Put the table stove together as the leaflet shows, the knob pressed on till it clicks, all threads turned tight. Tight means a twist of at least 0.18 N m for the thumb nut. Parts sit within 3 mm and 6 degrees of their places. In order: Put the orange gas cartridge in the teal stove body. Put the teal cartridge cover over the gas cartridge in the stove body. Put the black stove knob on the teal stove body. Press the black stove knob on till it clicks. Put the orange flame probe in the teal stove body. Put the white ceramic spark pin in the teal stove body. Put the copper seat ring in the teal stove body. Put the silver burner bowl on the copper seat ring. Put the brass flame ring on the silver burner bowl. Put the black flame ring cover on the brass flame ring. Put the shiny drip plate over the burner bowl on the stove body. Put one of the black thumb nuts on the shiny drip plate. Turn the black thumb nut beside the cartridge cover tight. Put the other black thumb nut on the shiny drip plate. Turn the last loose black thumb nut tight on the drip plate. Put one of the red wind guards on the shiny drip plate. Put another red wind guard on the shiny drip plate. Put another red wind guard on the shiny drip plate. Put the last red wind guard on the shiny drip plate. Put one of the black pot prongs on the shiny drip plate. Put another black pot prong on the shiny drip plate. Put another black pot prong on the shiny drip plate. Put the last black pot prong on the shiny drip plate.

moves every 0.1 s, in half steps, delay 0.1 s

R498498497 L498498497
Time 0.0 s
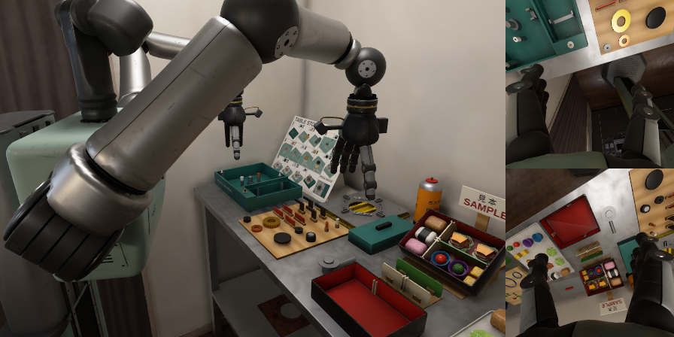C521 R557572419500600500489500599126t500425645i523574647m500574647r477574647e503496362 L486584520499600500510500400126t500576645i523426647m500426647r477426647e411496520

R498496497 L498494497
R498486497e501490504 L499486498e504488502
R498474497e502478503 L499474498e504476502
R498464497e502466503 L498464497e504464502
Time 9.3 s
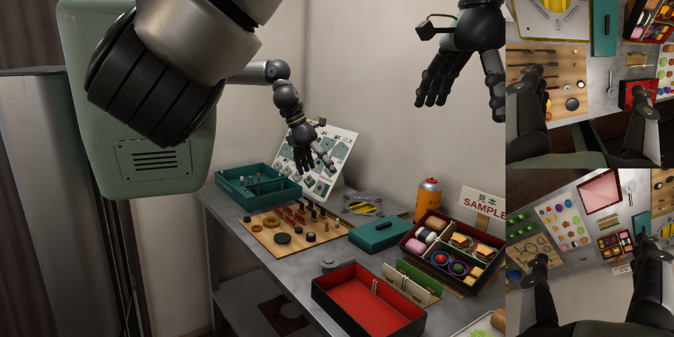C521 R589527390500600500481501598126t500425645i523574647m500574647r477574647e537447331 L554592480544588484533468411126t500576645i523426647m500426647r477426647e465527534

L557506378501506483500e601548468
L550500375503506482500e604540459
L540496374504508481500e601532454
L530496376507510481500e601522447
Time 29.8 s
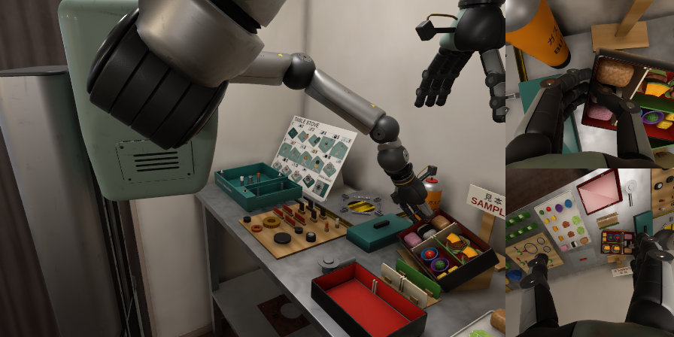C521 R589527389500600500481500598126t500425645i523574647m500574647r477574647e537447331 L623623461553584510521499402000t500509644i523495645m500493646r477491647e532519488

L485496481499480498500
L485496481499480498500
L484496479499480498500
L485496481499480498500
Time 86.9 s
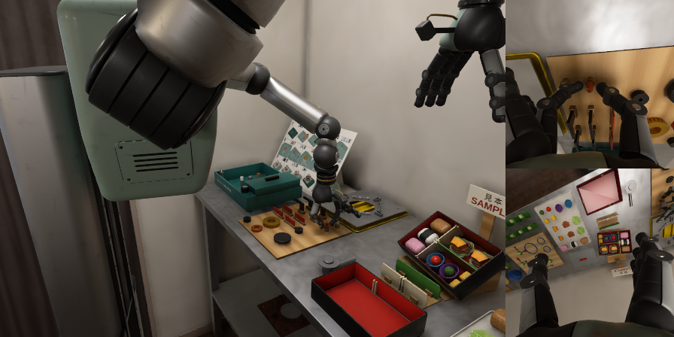C521 R589527389500600500481500598126t500425645i523574647m500574647r477574647e537447331 L559638485507600501405507470018t500519645i523397629m500483647r477402633e503526520

Lt500495500m500505500
Lt500495500m500505500
Lt500495500m500506500
Lt500499499m500502499
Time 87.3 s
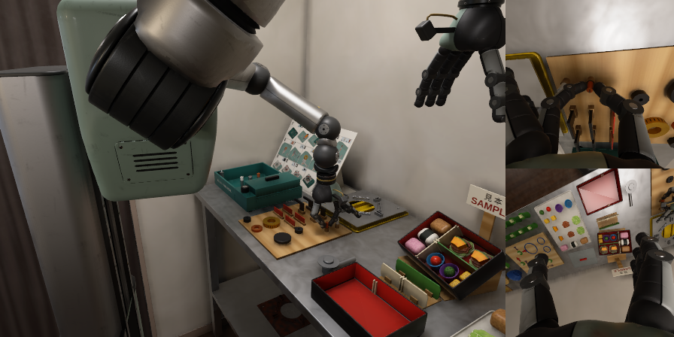C521 R589527389500600500481500598126t500425645i523574647m500574647r477574647e537447331 L559638485507600501405507470007t500514645i523397629m500489647r477402633e503526520

Lt500495498i500502502m500509496r500496497
Lt500491496i500506505m500516492r500499500
Lt500487494m500519490r500504503
Li500506505m500518491r500507506
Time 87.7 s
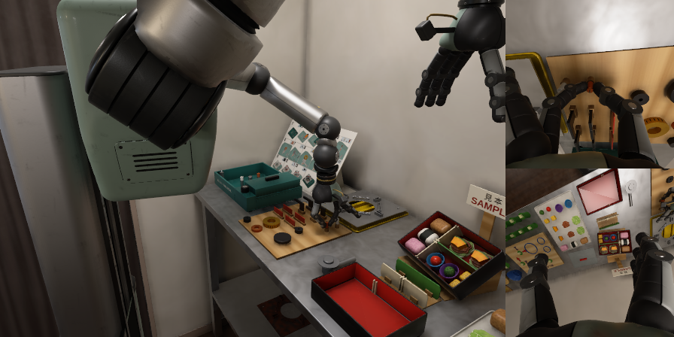C521 R589527389500600500481500598126t500425645i523574647m500574647r477574647e537447331 L559638485507600501405507470005t500513645i523401632m500490646r477401632e503526520

Li500506505m500518491r500507505
Li500507505r500504503
Li500507505r500503502
Li500507504r500504502
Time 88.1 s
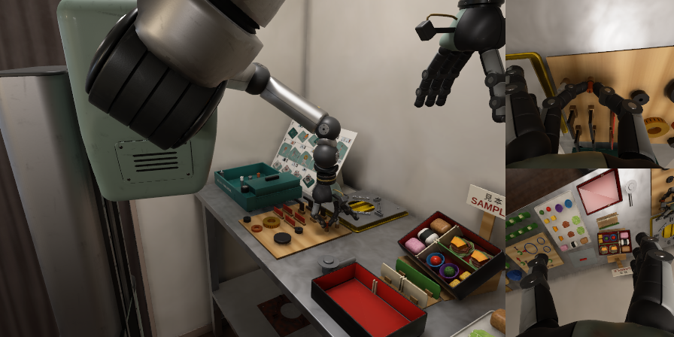C521 R589527389500600500481500598126t500425645i523574647m500574647r477574647e537447331 L559638485507600501405507470004t500512644i523408638m500491646r477409639e503526520

L499494498i500507504r500502501
L497472499i500507504r500503502
L495448503i500507504r500505503
L488436518500494500500
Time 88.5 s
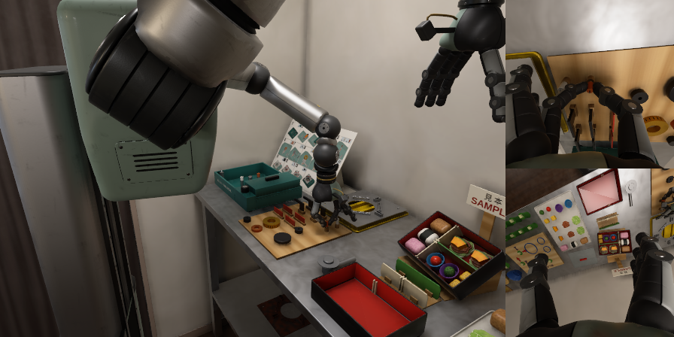C521 R589527390500600500481500598126t500425645i523574647m500574647r477574647e537447331 L559635485507600501405507470004t500512644i523416642m500491646r477412641e501524521

L475436540500486500500i500504502r500502501
L462444570500476500500r500501500e443468534
L450452592498470501500e427472538
L444462605499468503500i500501500r500502501e418476536
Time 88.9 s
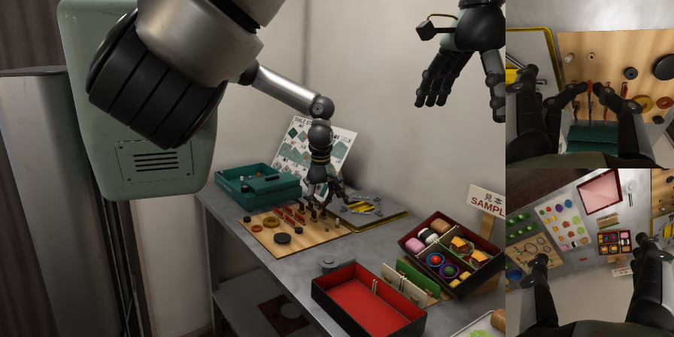C521 R589527389500600500481500598126t500425645i523574647m500574647r477574647e537447331 L553622497507600502410507458004t500512644i523420645m500491646r477417643e488517529

L442468606499466503500i500501500r500503501e423482528
L443470608500464500500
L441472607501466502500
L441470607501466502500i500501500r500503501
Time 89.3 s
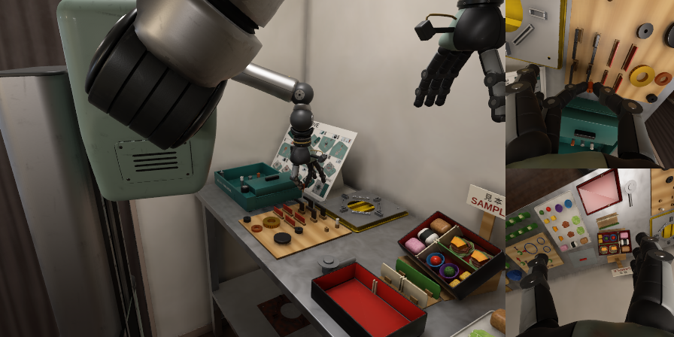C521 R589527390500600500481500598126t500425645i523574647m500574647r477574647e537447331 L541616521506600503423506436004t500512644i523421645m500491646r477420644e469514535

L444470605500466500500
L445474602500466500500
L448476597501468502500
L452484588501472502500
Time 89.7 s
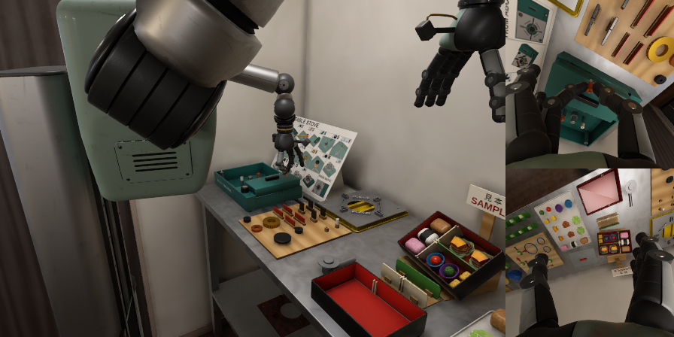C521 R589527389500600500481500598126t500425645i523574647m500574647r477574647e537447331 L529610545504600504442505419004t500512644i523423645m500491646r477422645e457513536

L457496580501474502500
L455512581503474501500
L454522587503472501500
L448530593502470499500
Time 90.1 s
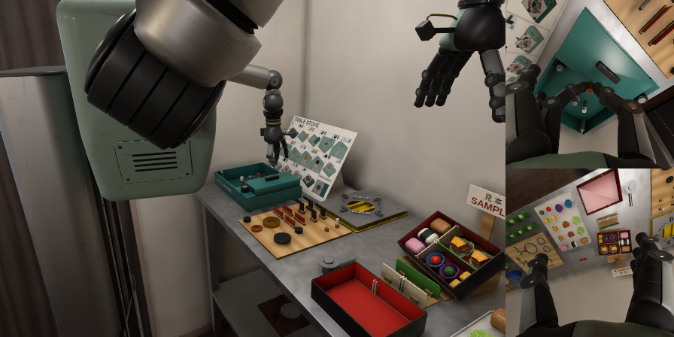C521 R589527389500600500481500598126t500425645i523574647m500574647r477574647e537447331 L520611564502600505460505409004t500512644i523423645m500491646r477422645e453513536

L447534598502468499500
L450536592503472501500
L462532570503478501500e536512496
L478532540503486498500e532510501
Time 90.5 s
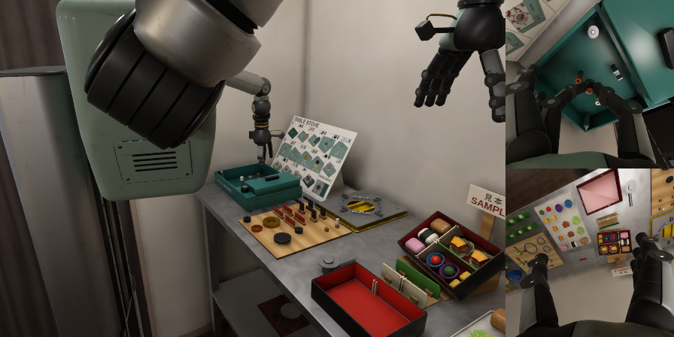C521 R589527390501600500481500598126t500425645i523574647m500574647r477574647e537447331 L510618582501600505479505402004t500512644i523423645m500491646r477422645e457515536

L492528517503494498500
L494516502
L496502498
hold
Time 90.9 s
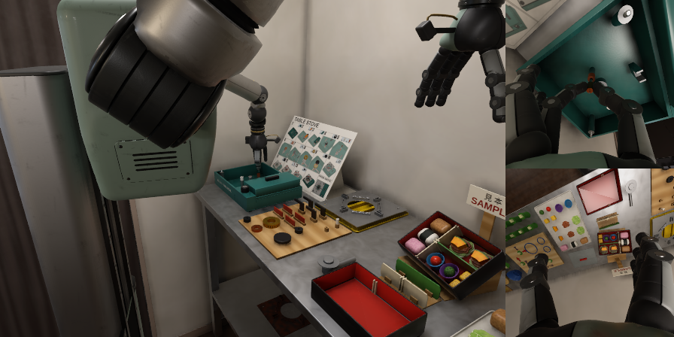C521 R589527389500600500481500598126t500425645i523574647m500574647r477574647e537447331 L507624588501600506485506401004t500512644i523423645m500491646r477422645e461517536

hold
hold
L498502497
L498504497501500497500
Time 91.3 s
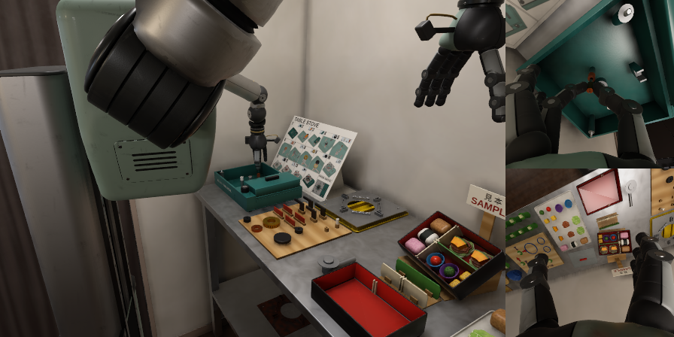C521 R589527390500600500481500598126t500425645i523574647m500574647r477574647e537447331 L507625588502600506485507401004t500512644i523423645m500491646r477422645e460517536

L498506497
L496508498
L498508497
L498508497
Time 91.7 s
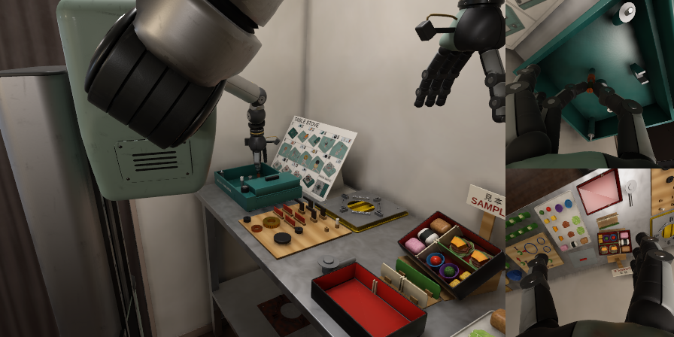C521 R589527389500600500481500598126t500425645i523574647m500574647r477574647e537447331 L507627588503600506485507401004t500512644i523423645m500491646r477422645e460518536

L498508497
L499508498
L501506497
L498502497
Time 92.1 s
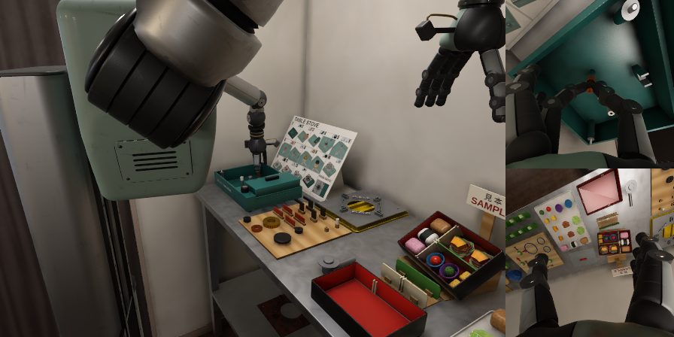C521 R589527389500600500481500598126t500425645i523574647m500574647r477574647e537447331 L507629588503600506485507401004t500512644i523423645m500491646r477422645e462519535

hold
hold
Lt500489495m500516493
L499496498t500495498m500507497
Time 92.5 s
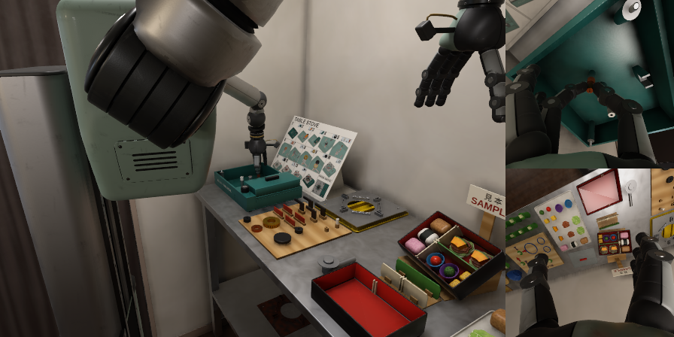C521 R589527390500600500481500598126t500425645i523574647m500574647r477574647e537447331 L507630588503600506485507401004t500512644i523423645m500491646r477422645e461519535

Lt500501500m500499500
hold
L498496497t500501500
Lt500501500m500500499
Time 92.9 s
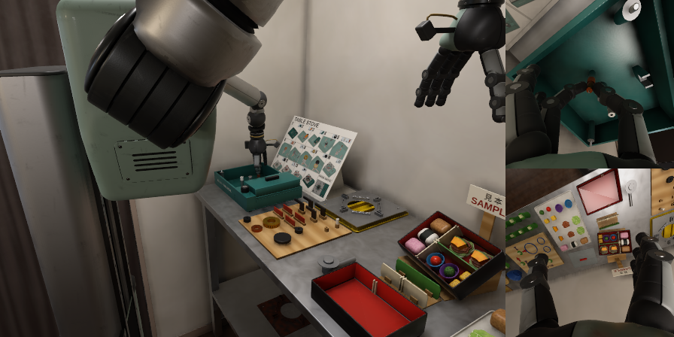C521 R589527389500600500481500598126t500425645i523574647m500574647r477574647e537447331 L507629588503600506485507401007t500514645i523423645m500489647r477422645e461519535

Lt500502500i500498499m500498500r500498499
L498492497t500506500i500493497m500494500r500493497
L498476497t500506500i500487493r500485492
L500458496t500504500i500482490r500484490
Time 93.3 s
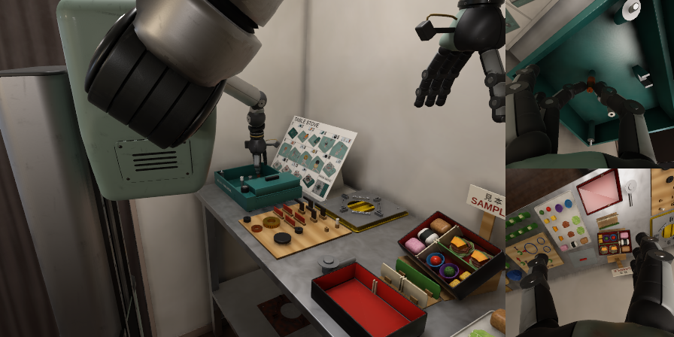C521 R589527390500600500481500598126t500425645i523574647m500574647r477574647e537447331 L507628588503600506485507401014t500517645i523419643m500485646r477418643e460518536

L504444488500502500500t500501500i500484490r500485490
L511438476500506500500i500489492r500489492
L525450453500512500500i500494495r500492494
L538470430499518503500i500496497
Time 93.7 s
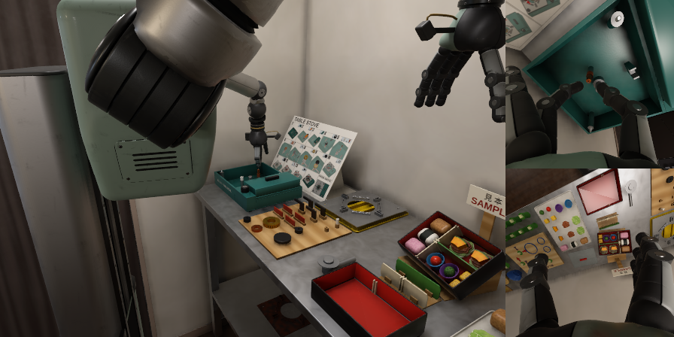C521 R589527390500600500481500598126t500425645i523574647m500574647r477574647e537447331 L509617585503600507482507402019t500520645i523401633m500483647r477401632e454514536

L556478409499524503500
L567480397500526500500r500499499
L569484389500528500500
L568492387498528501500e538498500
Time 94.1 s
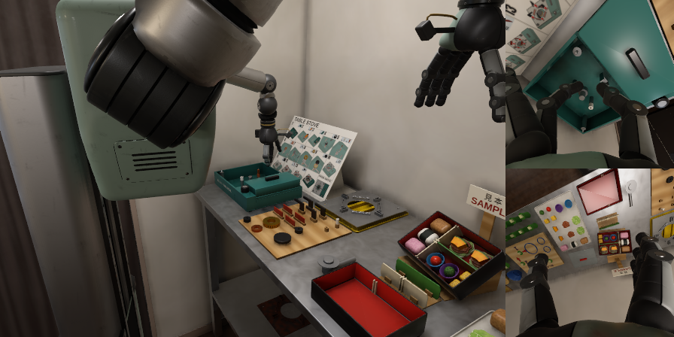C521 R589527389500600500481500598126t500425645i523574647m500574647r477574647e537447331 L520613569504600507467507406019t500519645i523398630m500483647r477398630e455513536

L566502388498528501500e554498499
L568510392500530500500e563502495
L568518392500530500500e568506492
L566524391498528501500e577508486
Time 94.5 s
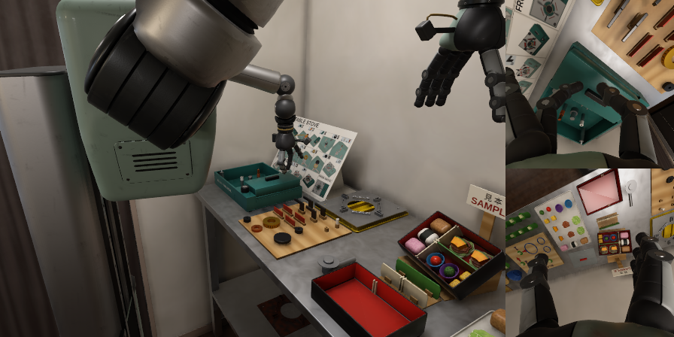C521 R589527389500600500481500598126t500425645i523574647m500574647r477574647e537447331 L537614542504600506445507417019t500519645i523398629m500483647r477397629e468513535

L567522390500528500500e588510481
L569522389500528500500
L567520393500528500500
L565520394500528500500
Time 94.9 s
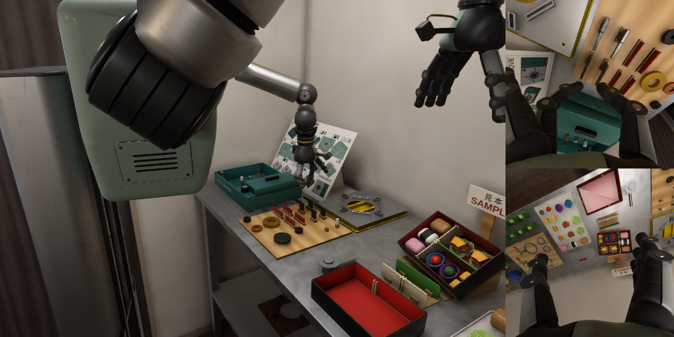C521 R589527389500600500481500598126t500425645i523574647m500574647r477574647e537447331 L552619518505600505428507430019t500519645i523398629m500483647r477397629e486516530

L565522394500528500500
L563522398499528498500e587514451
L550526418501522497500
L536530441502516499500
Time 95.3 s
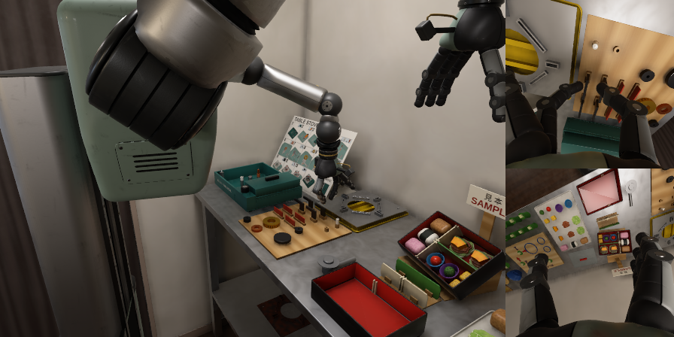C521 R589527389500600500481501598126t500425645i523574647m500574647r477574647e537447331 L566625496506600503416507447019t500519645i523398629m500483647r477397629e503519521

L516534466
L505532485
L501520497499502498500
hold
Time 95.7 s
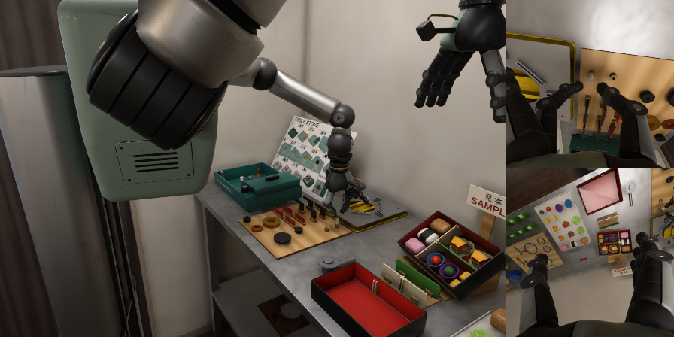C521 R589527389500600500481500598126t500425645i523574647m500574647r477574647e537447331 L569632490505600504413507451019t500519645i523398629m500483647r477397629e508523517

hold
L498496497
L498498497
L497512499t500499500
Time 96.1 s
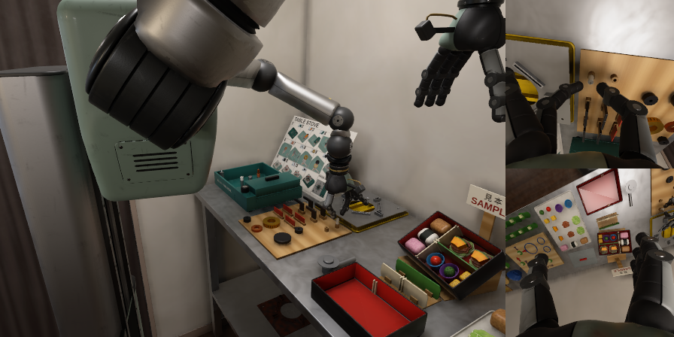C521 R589527389500600500481500598126t500425645i523574647m500574647r477574647e537447331 L569632490506600503413507452019t500519645i523398629m500483647r477397629e508523517

L497524499499500498500
L497526499
L497520499
L498510497
